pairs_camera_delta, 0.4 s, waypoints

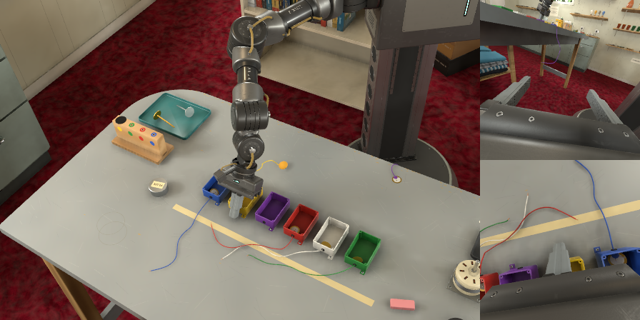R -15 144 1495, -18 89 41, -83 -36 42, 0. L 783 50 1661, -98 9 20, 8 -72 69, 110. Camera 2062, -8 -67 -73

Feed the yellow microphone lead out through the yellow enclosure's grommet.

R: position x=-4 y=+3 z=-5 rotation rx=-1.4 ry=-0.3 rz=+0.5 | L: position x=+0 y=+0 z=+0
